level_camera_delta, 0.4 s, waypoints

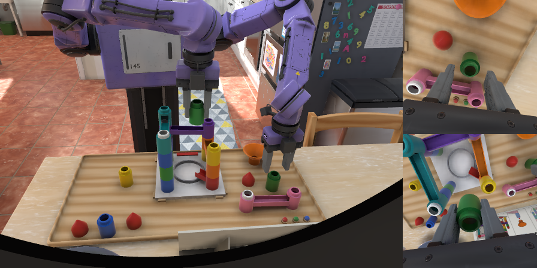R -4 342 615, -1 100 1, 100 1 -1, 36. L 221 518 624, 0 100 0, 98 0 20, 50. Base. Camera 1349, 1 55 83, 100 -2 0

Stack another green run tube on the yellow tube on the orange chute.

R548559499499505499464 L501506499499500500500 B500500500
